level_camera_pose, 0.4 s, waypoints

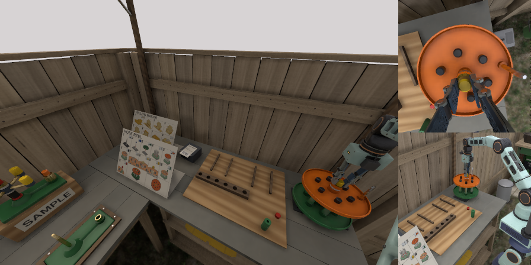R 622 506 358, 1 100 0, 91 -1 -42, 25. Base. Camera 728, 0 57 82, 100 0 0
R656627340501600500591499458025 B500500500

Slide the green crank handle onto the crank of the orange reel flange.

R656626339500600500591500458041
